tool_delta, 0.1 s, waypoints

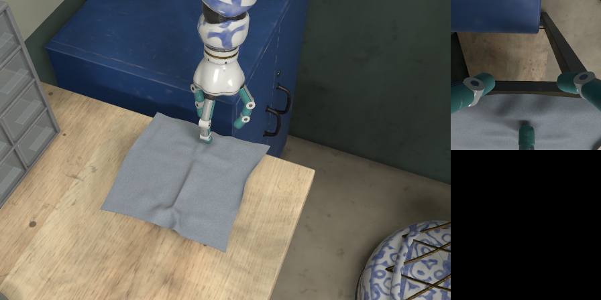R -18 750 629, -7 98 -19, 63 -10 -77, 70, tips 0 -43 146, 37 21 147, -37 22 147. Camera 760, 0 80 60, 100 0 0

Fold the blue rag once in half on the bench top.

R498499511485473500501t500500500i500500500m499499499
